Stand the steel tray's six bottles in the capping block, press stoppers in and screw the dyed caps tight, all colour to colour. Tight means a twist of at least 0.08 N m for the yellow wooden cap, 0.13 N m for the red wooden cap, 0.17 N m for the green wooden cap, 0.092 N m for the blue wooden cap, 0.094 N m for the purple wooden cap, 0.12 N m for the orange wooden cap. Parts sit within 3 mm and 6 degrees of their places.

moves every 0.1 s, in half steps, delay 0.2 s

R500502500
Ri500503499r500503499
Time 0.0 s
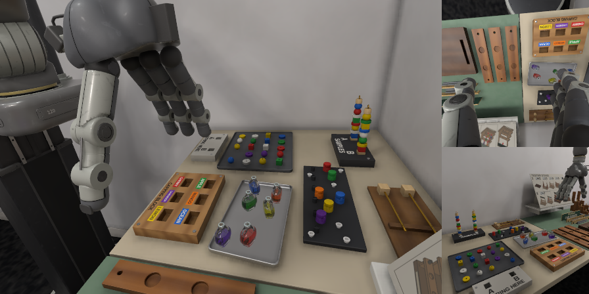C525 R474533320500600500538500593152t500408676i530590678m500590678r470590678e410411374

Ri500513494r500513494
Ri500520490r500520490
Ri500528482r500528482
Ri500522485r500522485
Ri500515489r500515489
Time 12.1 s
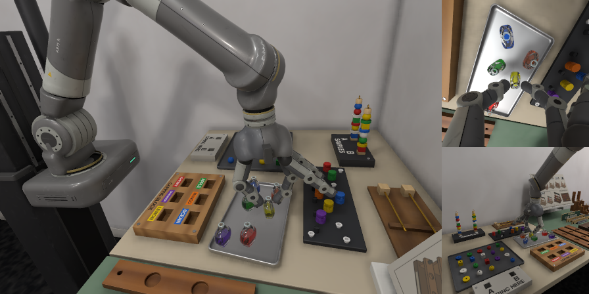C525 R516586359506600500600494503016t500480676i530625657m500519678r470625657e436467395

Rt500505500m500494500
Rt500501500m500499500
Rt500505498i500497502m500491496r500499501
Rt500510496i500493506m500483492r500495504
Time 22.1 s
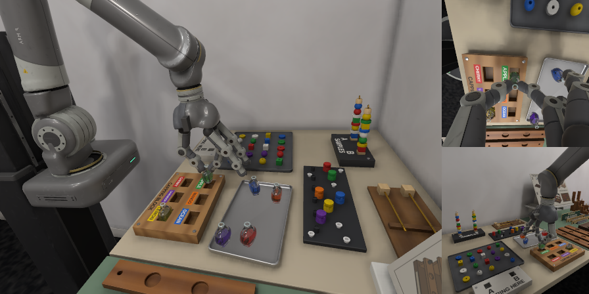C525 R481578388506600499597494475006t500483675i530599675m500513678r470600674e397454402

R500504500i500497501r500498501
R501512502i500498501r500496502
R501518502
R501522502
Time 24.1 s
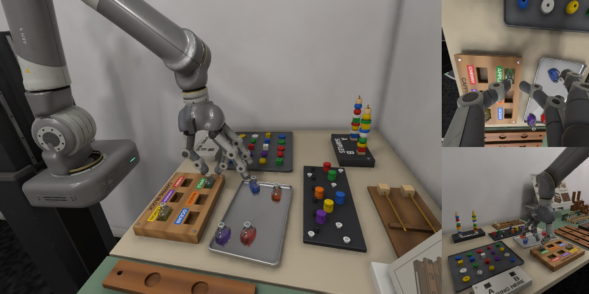C525 R488577385506600498596494474019t500477675i530604672m500520678r470604672e403455402

R604504461500506500500i500513490r500511491
R602504459499506498500i500511491r500512490e590530499
R592506462499506498500i500507494
R580506469i500504497r500505496
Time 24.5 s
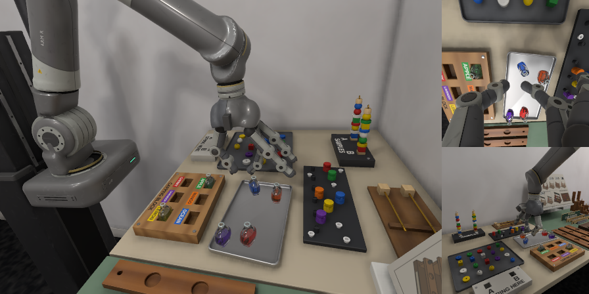C525 R510577376505600498595495469022t500476675i530621660m500521678r470620661e423461401

R557504476500504497500
R535502486
R515502493
R504502499
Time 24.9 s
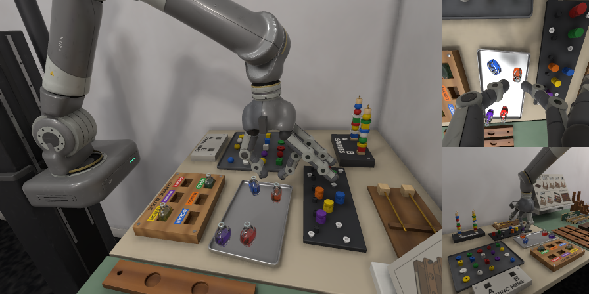C525 R523577371505600498594495466022t500476675i530625657m500521678r470624657e435466399

hold
hold
hold
R500510500
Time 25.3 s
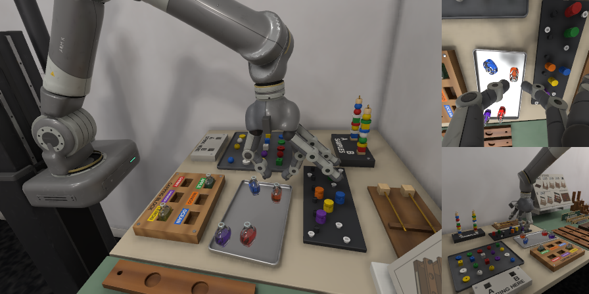C525 R524577371506600498594494466022t500476675i530625657m500521678r470624657e435466399

R500518500500498500500
R500528500
R500536500
R500532500
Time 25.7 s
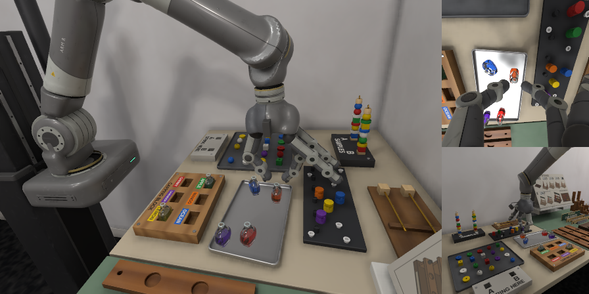C525 R524581371506600498594494467022t500476675i530625657m500521678r470624657e436467399

R500522500
hold
R499504498
hold
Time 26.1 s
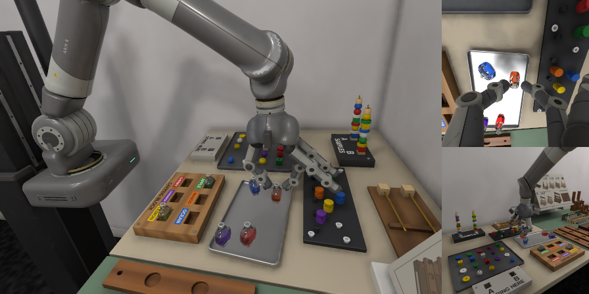C525 R524585371506600498594494467022t500476675i530625657m500521678r470624657e438468399

R500502500
Rt500503500m500496500
Rt500504500m500495500
Rm500495500
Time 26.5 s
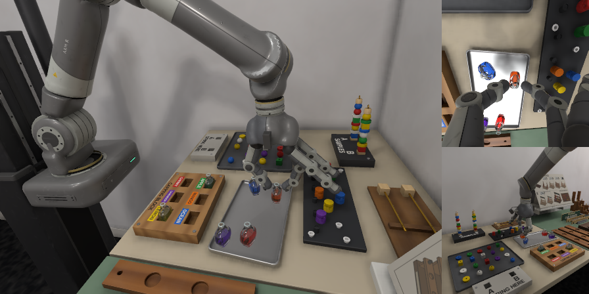C525 R524585371506600498594494467021t500477675i530625657m500521678r470624657e438468399

Rt500504500m500495500
Rt500504500m500495500
Rt500504500m500495500
Rt500499500m500499499
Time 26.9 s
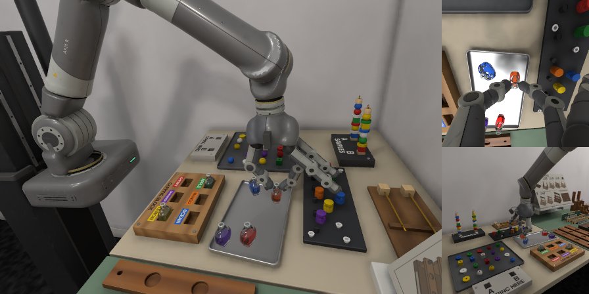C525 R524585371506600498594494467011t500481675i530625657m500515678r470624657e438468399

Rt500504498i500499501m500492496r500498502
Rt500509496i500495504m500484492r500494505
Rt500514494i500491508m500479490r500493506
R500500500r500492506
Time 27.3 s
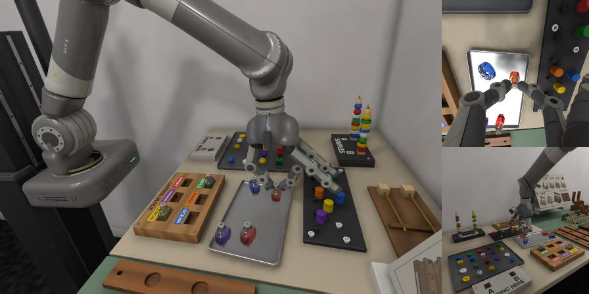C525 R524585371506600498594494467008t500482675i530623658m500513677r470623659e438468399

R497488500i500492506m500481492r500492506
R490474500i500492506r500492506
R466460501500498500500i500492506r500492505
R437454500500496500500i500492505r500492505
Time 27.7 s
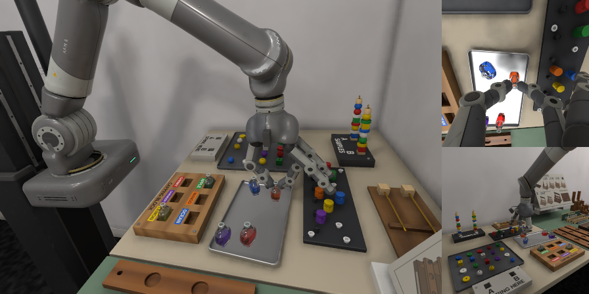C525 R523582371506600498594494467007t500483675i530613667m500512677r470613666e436467399

R412468500500496500500i500496503r500492505
R397488501498494501500r500492505
R391500503500494503500i500498501r500492504
R388502502501494502500i500500499r500495502
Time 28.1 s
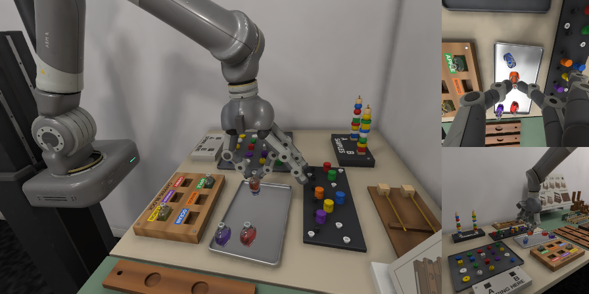C525 R505575371507600498595493470007t500483675i530607671m500512677r470604672e419459400

R393506502501496502500
R406508502500496503500r500496502
R434512500500496503500
R462516499
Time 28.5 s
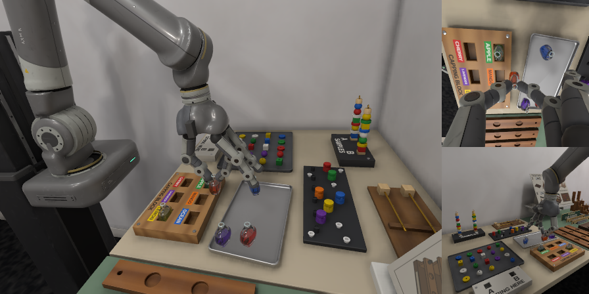C525 R482576372507600498596493474007t500483675i530602674m500512677r470598675e399455400

R484512499
hold
hold
hold
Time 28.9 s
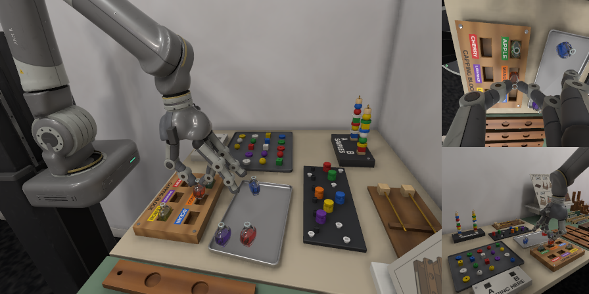C525 R477578372506600498597494475007t500483675i530602674m500512677r470595677e396454400

R503510500
R503518500
R503524500
R500524500
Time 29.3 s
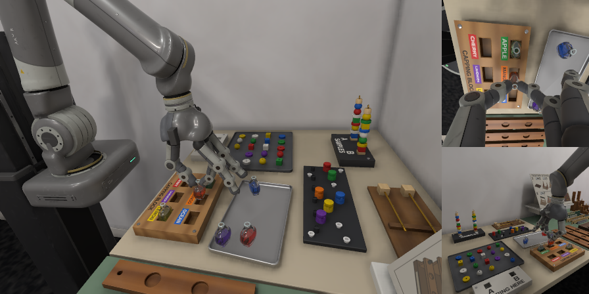C525 R477579372506600498597494475007t500483675i530602674m500512677r470595677e398454400

R500524500
R500520500
hold
hold
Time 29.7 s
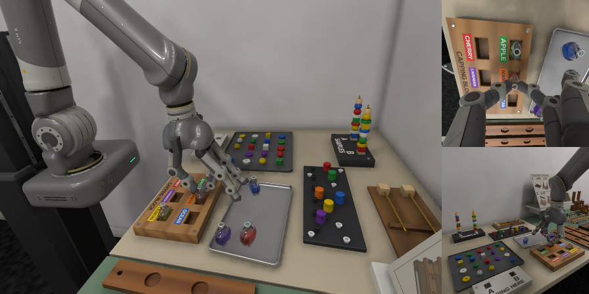C525 R478584372506600498597494475007t500483675i530602674m500512677r470595677e401455400

hold
Rt500506498i500503498m500490496
Rt500501500i500501500m500499500
R500500500t500498500m500501500
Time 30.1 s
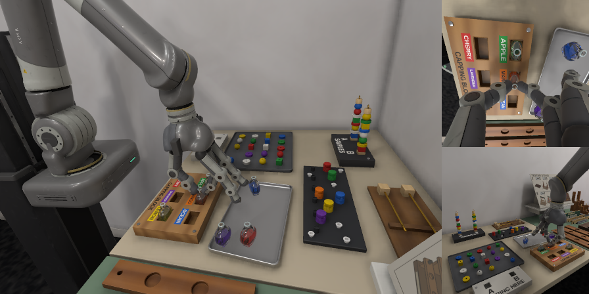C525 R478584372506600498597494475007t500483675i530601674m500513677r470595677e401455400

R500498500t500497500m500502500
R500490497t500496499m500503499
R504480492500502500500t500496500m500504500r500502499
R512470470500508500500i500504498m500505500r500505497
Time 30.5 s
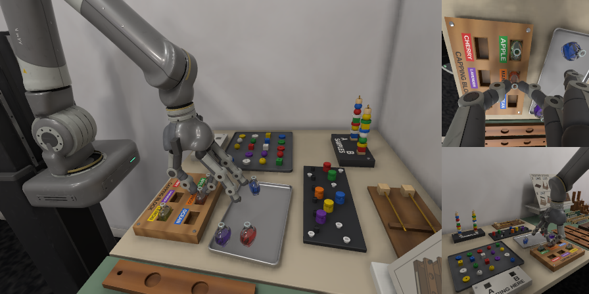C525 R478583371506600498597494475012t500480675i530602674m500515678r470595677e400455400

R524468446500516500500t500499501i500513491m500505501r500517491
R533480422500524500500i500511493r500520488
R540496404500528500500t500499500i500514489m500502500r500516490
R539504407500526500500t500499500i500510493r500512491
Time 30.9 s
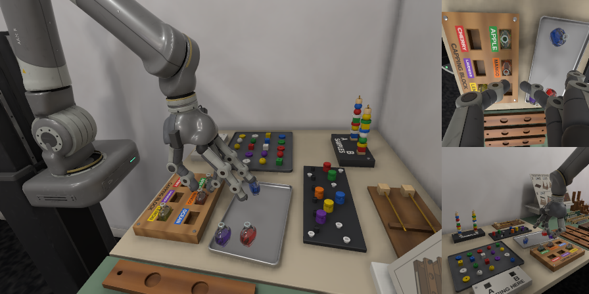C525 R482577361506600498593494464020t500477675i530609669m500520678r470609669e404455398

R533506422500522500500i500508494r500510492
R523506447499516498500i500508494r500508493
R514504466499510498500i500506495
R506502485
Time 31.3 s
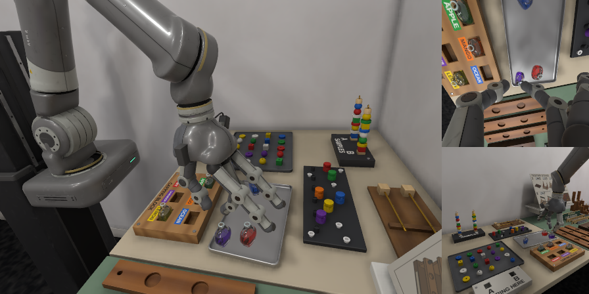C525 R490577344505600498586495449021t500476675i530621660m500521678r470622659e416459394

hold
R500502500r500501499
hold
R500504500498502501500
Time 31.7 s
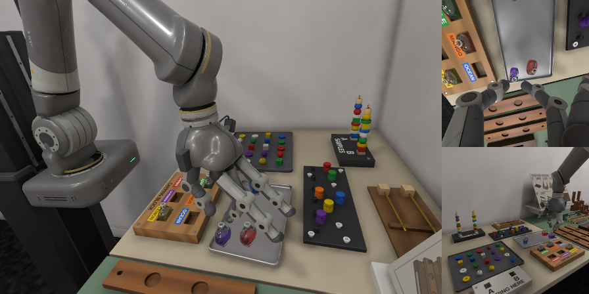C525 R490577341505600497585494447021t500476675i530624657m500521678r470624657e418459393

R498510501
R498518501500504500500
R500528500
R500534500500502500500
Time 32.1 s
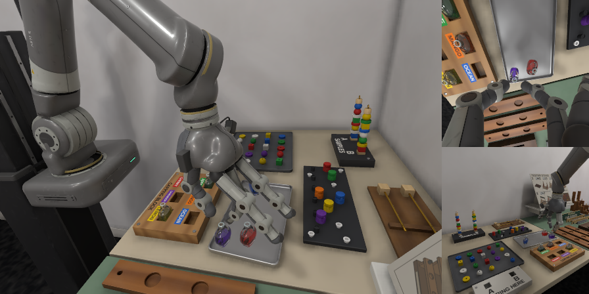C525 R490579342505600497584494446021t500476675i530624657m500521678r470625657e419460393

R500530500500502500500
R500522500
R500512500
hold
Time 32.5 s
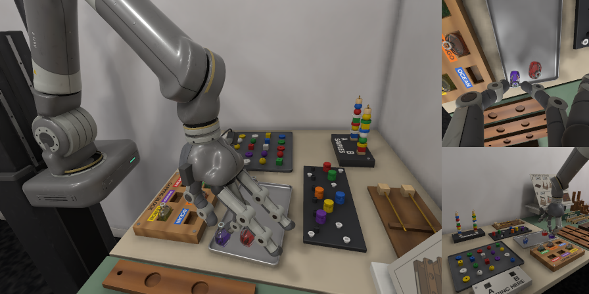C525 R490585341505600497583494445021t500476675i530624657m500521678r470625657e422461392

hold
Rt500503500m500496500
Rt500504500
Rm500496500
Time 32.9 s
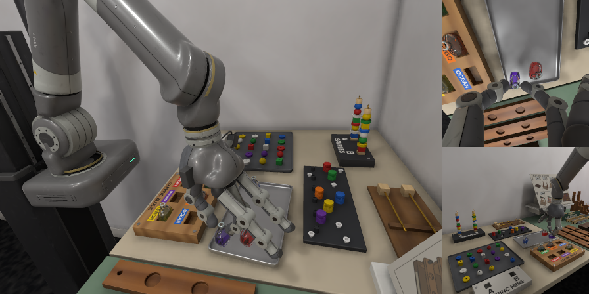C525 R490585341505600497583494445021t500477675i530624657m500521678r470625657e422461392

Rt500504500m500495500
Rt500504500
Rt500504500m500496500
Rt500501500m500499500
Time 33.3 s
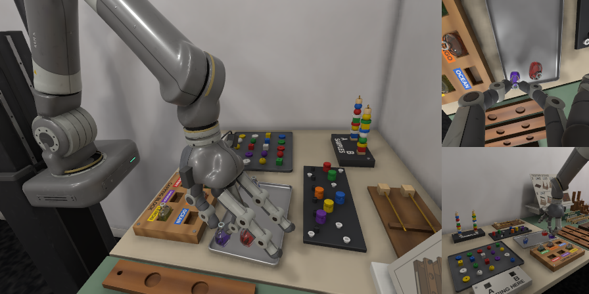C525 R490585342505600497583494445011t500481675i530624657m500515678r470625657e422461392

Rt500503499i500499501m500492497r500498502
Rt500508496i500495504m500484493r500495505
Rt500513494i500491507m500478490r500493506
R500500500i500492507m500480491r500492506
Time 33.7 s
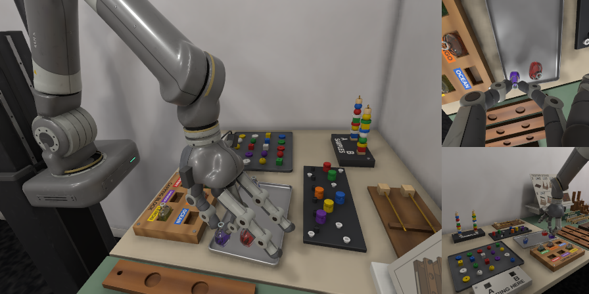C525 R490585341505600497583494445008t500482676i530623659m500513678r470623658e422461392

R498490501t500513495i500492506m500480491r500492506
R497478502i500492506r500492506
R489460511500496500500i500492505r500492505
R479448526500492500500i500492505r500492505
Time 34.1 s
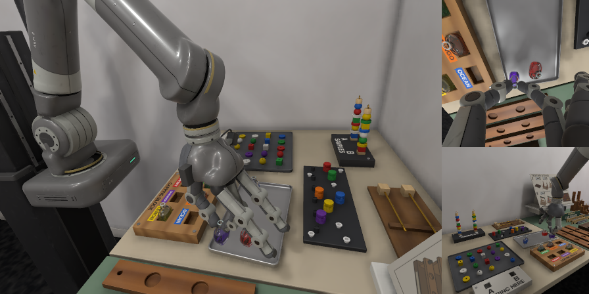C525 R490583342505600497583494445006t500483675i530613667m500513677r470614666e420460393

R462456546500488500500i500492505r500492505
R447472563500484500500i500492505r500492505
R439488572500482500500r500492505
R436498574501480502500r500493504
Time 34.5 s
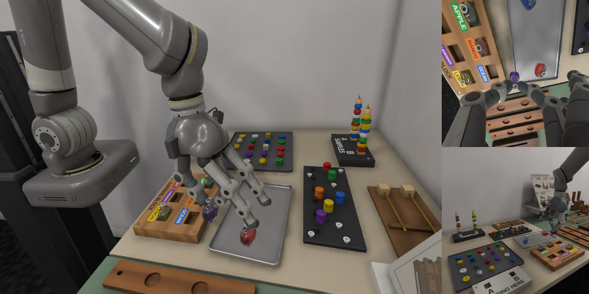C525 R482573351506600497588493452006t500483675i530603673m500513677r470604672e405456397

R436504574500480503500
R438506573500480503500
R443512567501482502500
R453520556501486502500
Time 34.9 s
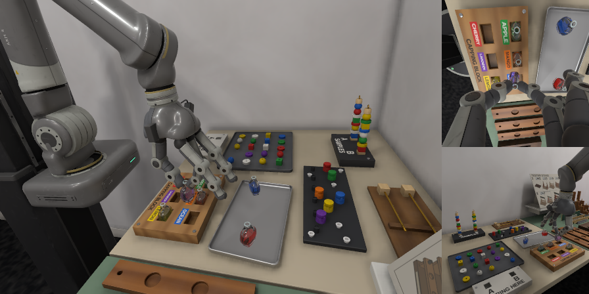C525 R468573368506600497594493466006t500483675i530600675m500513677r470598675e385454401

R471524538501490502500
R488522517
R496514505
hold
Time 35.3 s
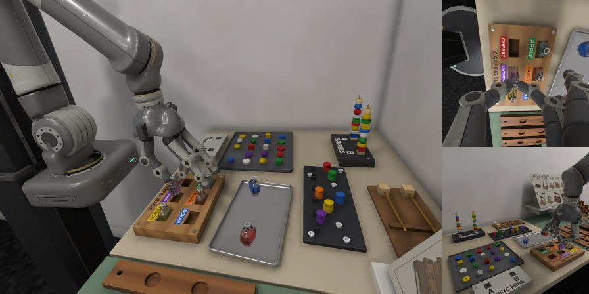C525 R461577376506600497596493474006t500483675i530600675m500513677r470598676e378454402

hold
hold
hold
hold
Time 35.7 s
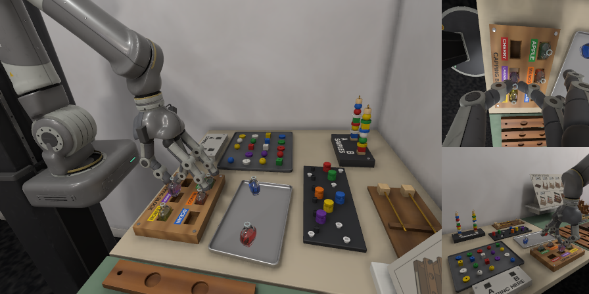C525 R461578376506600498596494473006t500483675i530600675m500513677r470598676e379454402

hold
R502510499
R502520499
R502526499
